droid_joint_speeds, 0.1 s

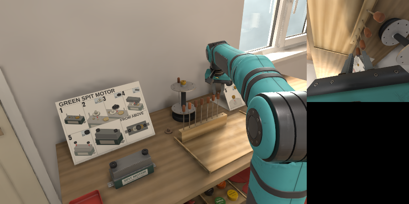R joints 23 -2 97 -8 69 25, 634 -281 218, 20 -24 -95, 73 69 -2, 27. Base. Camera -115 295 651, 85 -27 -46, -34 -94 -8

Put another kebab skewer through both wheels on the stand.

[0.01, 0.02, 0.06, 0.00, -0.08, 0.01, 0.76, 0.000, 0.000, 0.00]
